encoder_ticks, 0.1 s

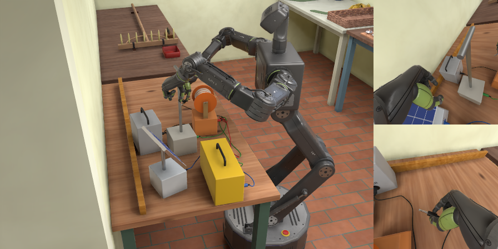R joints 90 60 -103 119 -121 54 -75, 476 -172 929, -4 52 -85, 89 -37 -27, 1, tips 16 35 124, 16 58 125, 7 45 63, -10 43 56, -22 42 51. L joints 116 64 -91 97 103 -72 18, 501 270 1170, -6 -17 -98, -94 35 0, 16, tips 15 -25 124, 15 -69 126, 7 -43 74, -10 -41 66, -21 -39 59. Torso joints 426. Base. Camera 410 1632 1891, 3 -85 -53, -100 -1 -3
3069,2728,877,3398,669,2665,1194,1,16,35,124,16,58,125,7,45,63,-10,43,56,-22,42,51,3366,2774,1017,3150,3224,1224,2256,16,15,-25,124,15,-69,126,7,-43,74,-10,-41,66,-21,-39,59,426,0,0,2048

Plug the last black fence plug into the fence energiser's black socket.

3068,2724,876,3390,671,2662,1191,0,17,43,121,17,50,122,7,45,63,-11,43,56,-21,42,51,3362,2769,1016,3141,3224,1226,2252,16,15,-26,124,15,-69,125,7,-43,73,-10,-41,65,-21,-39,59,426,-54,-10,2050
